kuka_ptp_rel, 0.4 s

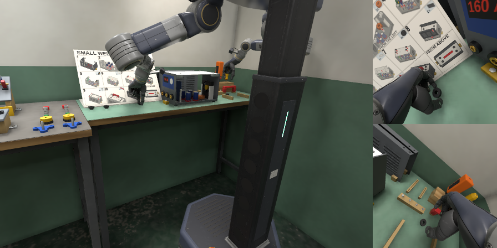R joints 82 79 -95 107 60 -56 31, 477 -343 953, -1 0 -100, 100 0 -1, 33, tips 15 14 124, 15 80 125, 6 44 74, -9 40 66, -21 39 59. L joints 80 63 -109 103 35 -49 42, 470 296 838, 0 0 -100, -100 1 0, 18, tips 15 -24 124, 15 -70 125, 6 -44 74, -10 -40 66, -22 -39 60. Torso joints 601. Base. Camera -550 689 1104, 78 -53 -34, -55 -83 5

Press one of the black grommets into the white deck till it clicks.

R: PTP_REL {A1 0.04, A2 -7.90, A3 -7.42, A4 -9.57, A5 -6.18, A6 9.33, A7 -4.75}
R: GRIP(26.4)
R: SET_thumb({thumb_x -0.1, thumb_y 0.2, thumb_z 0.0})
R: SET_index({index_x 0.0, index_y -3.0, index_z 0.0})
L: PTP_REL {A1 -0.01, A2 0.04, A3 0.03, A4 -0.01, A5 0.06, A6 0.00, A7 -0.02}
L: GRIP(10.7)
L: SET_thumb({thumb_x 0.2, thumb_y -4.7, thumb_z 0.0})
L: SET_index({index_x 0.2, index_y 5.1, index_z 0.1})
SET_torso({t1 -0.9})
